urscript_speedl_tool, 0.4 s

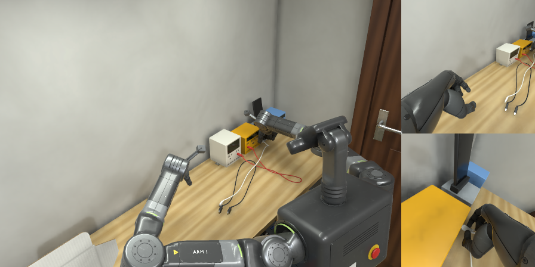R 245 979 1498, -23 97 11, 65 6 76, 1, tips 17 35 107, 18 56 109, 7 45 63, -10 43 56, -22 42 51. L -109 780 978, 28 92 27, 52 9 -85, 14, tips 15 -27 124, 16 -68 126, 7 -43 74, -10 -40 66, -21 -39 60. Base. Camera 1012, -4 52 86, 100 7 0

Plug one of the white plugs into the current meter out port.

speedl(in_tool([0.002, 0.005, 0.003, -0.11, 0.10, -0.08]), a=5) # right
rq_move(255) # right
set_thumb([0.000, 0.000, 0.000]) # right
set_index([0.000, 0.000, 0.000]) # right
set_middle([0.000, 0.000, 0.000]) # right
set_ring([0.000, 0.000, 0.000]) # right
set_little([0.000, 0.000, 0.000]) # right
speedl(in_tool([0.002, 0.001, 0.000, 0.00, 0.00, 0.00]), a=5) # left
rq_move(218) # left
set_thumb([0.000, 0.000, 0.000]) # left
set_index([0.000, 0.000, 0.000]) # left
set_middle([0.000, 0.000, 0.000]) # left
set_ring([0.000, 0.000, 0.000]) # left
set_little([0.000, 0.000, 0.000]) # left
set_base([0.000, 0.000, 0.000])
